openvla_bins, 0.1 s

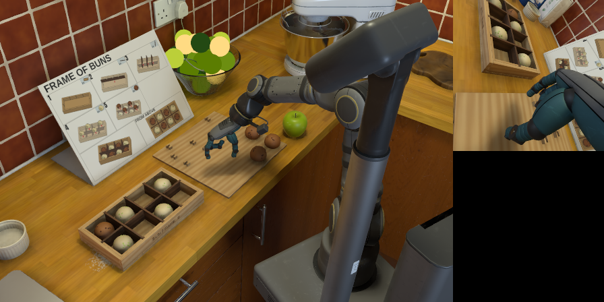R -15 10 1312, 0 78 63, -99 7 -10, 37, tips 12 5 105, 12 74 105, 5 36 62. Base. Camera 927, 0 -77 -63

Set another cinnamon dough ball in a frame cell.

143 121 137 128 128 128 118 128 128 128 128 128 128 128 128 128 128 128 128
